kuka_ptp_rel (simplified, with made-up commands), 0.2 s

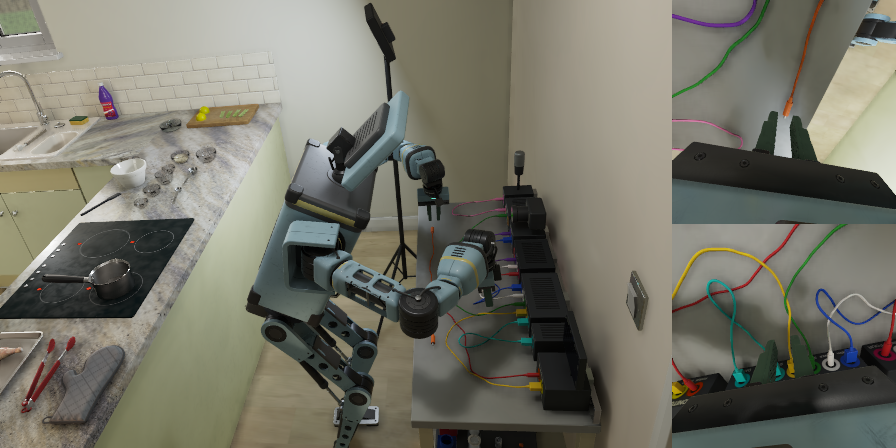R joints 110 39 -81 103 78 -91 63, 531 -177 93, 13 0 -99, 0 100 0, 20. L joints 97 67 -72 133 80 -101 156, 375 314 76, 0 14 -99, -100 -4 0, 19. Torso joints 397. Base. Camera 410 -1521 1239, -18 83 -53, 98 13 -13

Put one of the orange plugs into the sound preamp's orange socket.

L: PTP_REL {A1 -0.23, A2 0.20, A3 -0.08, A4 0.66, A5 -0.12, A6 0.11, A7 0.48}
